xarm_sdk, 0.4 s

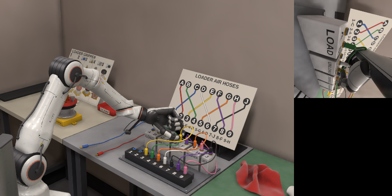R 573 -476 107, -40 -82 -41, 89 -45 2, 0, tips 22 53 154, 26 79 157, 9 64 89, -14 61 79, -31 59 72. Base. Camera -938 -658 890, 91 21 -36, 23 -97 2
arm.set_servo_cartesian([573.3, -475.9, 107.3, 176.5, 65.8, 59.9])
arm.set_gripper_position(0)
arm.move_thumb(22.0, 53.4, 154.4)
arm.move_index(25.8, 79.3, 157.4)
arm.move_middle(9.2, 63.6, 88.8)
arm.move_ring(-14.3, 61.3, 79.5)
arm.move_little(-31.4, 59.4, 72.0)
base.move(0.0, 0.0, 0.0)

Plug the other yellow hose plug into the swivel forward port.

arm.set_servo_cartesian([572.7, -476.4, 105.8, 178.8, 66.9, 61.8])
arm.move_thumb(25.9, 64.4, 148.4)
arm.move_index(27.8, 67.4, 149.4)
arm.move_middle(9.2, 62.6, 95.8)
arm.move_ring(-14.3, 61.3, 83.5)
arm.move_little(-31.4, 59.4, 76.0)
